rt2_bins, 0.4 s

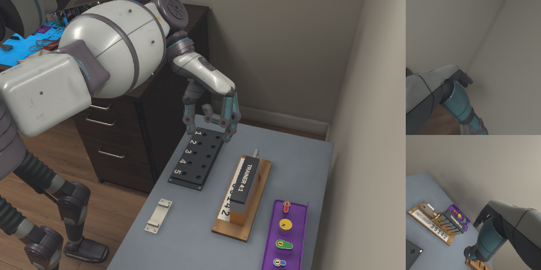R 705 1 1085, -1 -43 -90, 100 -9 3, 39, tips 21 17 153, 21 99 154, 9 54 93. L 613 531 1298, 78 -27 -57, -23 -96 14, 119, tips 21 13 152, 30 -130 154, 6 -130 154. Camera 884 -542 1642, -24 67 -71, 96 28 -6

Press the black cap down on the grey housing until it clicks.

0 126 128 130 128 128 128 170 128 128 128 128 128 128 128 128 128 128 128 128 128 128 128 0 128 128 128 128 128 128 128 128 128
